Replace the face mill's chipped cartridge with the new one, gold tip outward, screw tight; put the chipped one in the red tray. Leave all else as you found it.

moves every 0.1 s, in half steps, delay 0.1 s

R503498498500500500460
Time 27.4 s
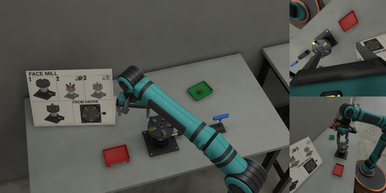C551 R483802469500600500401500510110

R520502503500506500460
R546506508500514500460
R585514518500528500460
R618518526500538500500
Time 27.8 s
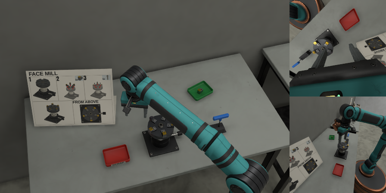C551 R487804470500600500401500515060

R640526531500546500500
R651528533502550499500
R654528533502552499500
R655528535502552499500
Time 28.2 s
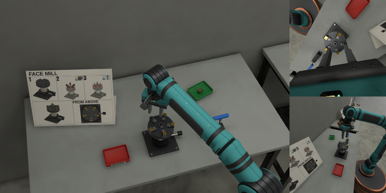C551 R510808475500600500408500540040

R654528536502550499500
R654530536502550499500
R654530536502550499500
R655528535500552497500
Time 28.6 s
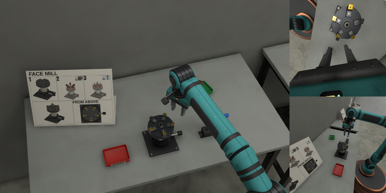C551 R535813481499600500424499565040

R655528535500552497500
R654528536500552497500
R651528536500550497500
R647528534500548497500
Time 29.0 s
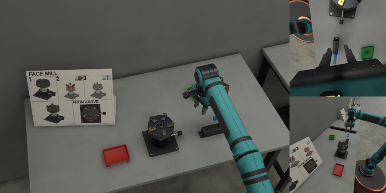C551 R561818487499600500447500585040

R632530530500544497500
R615532525502538496500
R582536518502526496500
R549538511500514497500
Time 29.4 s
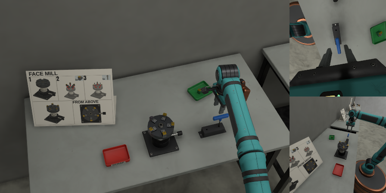C551 R582824492499600500470500595040

R521530504500506497500
hold
hold
hold
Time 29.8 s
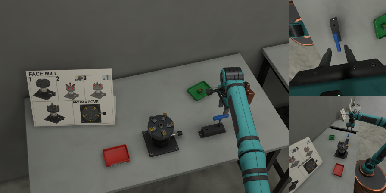C551 R587829493500600500474500596040

hold
hold
hold
R499496496
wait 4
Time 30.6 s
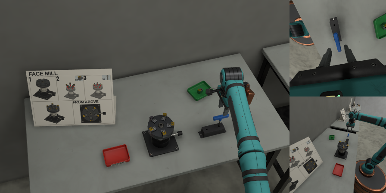C551 R587829493501600500474500596040

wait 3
R499524498
R499552498499500498500
R499578498498500497500
R500588497
R502588496499500498500
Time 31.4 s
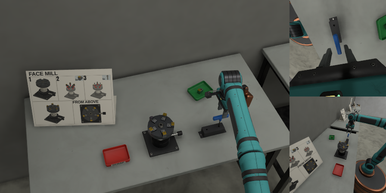C551 R586837493501600499474501596040

R502584496
R502570496
R500554497
R500530497
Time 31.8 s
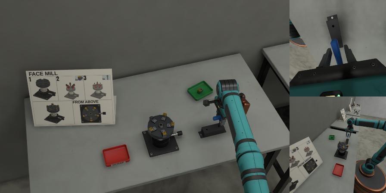C551 R587850493502600498474502596040

hold
hold
R502498499500500500460
hold
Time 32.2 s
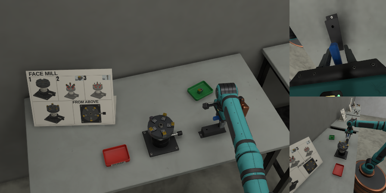C551 R587854493502600499474502596037

hold
hold
R499494498
R499476498
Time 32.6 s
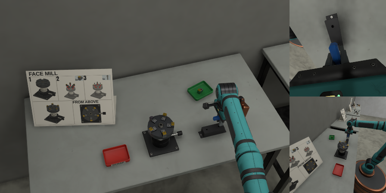C551 R587854493502600498474502596015

R500456497501500502500
R500436497502500503500
R502430496
R500438497
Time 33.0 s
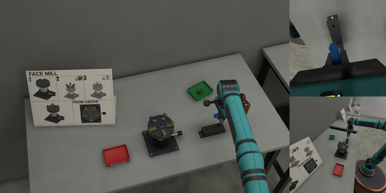C551 R587847493501600499474501596015

R500452497501500502500
R500472497
hold
hold
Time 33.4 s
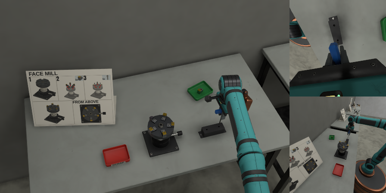C551 R587840493500600500474500596015

hold
R482480496500504500500
R458462494500506500500
R424440490500512500500
R399430487500514500500
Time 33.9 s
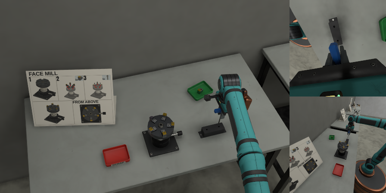C551 R585837493500600500475500597015

R382422484500518500500
R374418483500518500500
R371418483500520503500
R368418483500520503500
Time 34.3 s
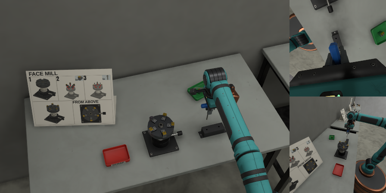C551 R567825491501600500485500599015

R367422481500520503500
R364428481498520501500
R360446482498520501500
R355462482500522503500
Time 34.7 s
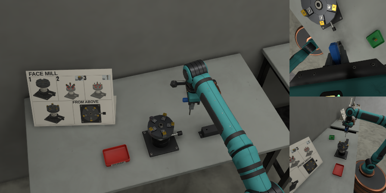C551 R544812488501600500496500600015

R354478481500522503500
R360488482500520503500
R374500483498518501500
R396508486498516501500
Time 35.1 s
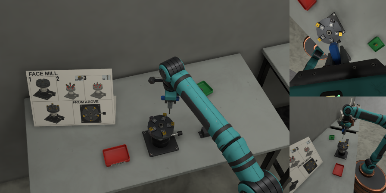C551 R520807486501600500509500600015

R431520490
R465526494501506502500
R489522496
hold
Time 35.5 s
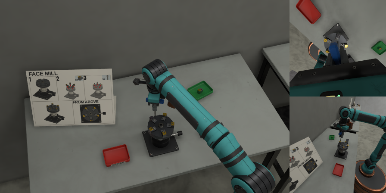C551 R506810484501600500516500599015

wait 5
R503496498
hold
hold
R503498498
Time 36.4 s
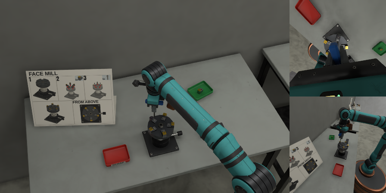C551 R506812484501600500516500599015

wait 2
R503508498500510500500
R502516496500518500500
R502522496500524500500
R502520496500522500500
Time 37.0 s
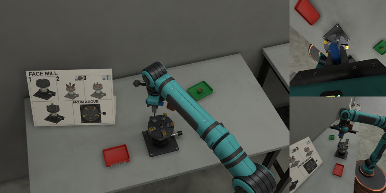C551 R506814484501600500523500597015

R503518498
R503518498500500500500
R502512499500456500500
R502506499500412500500
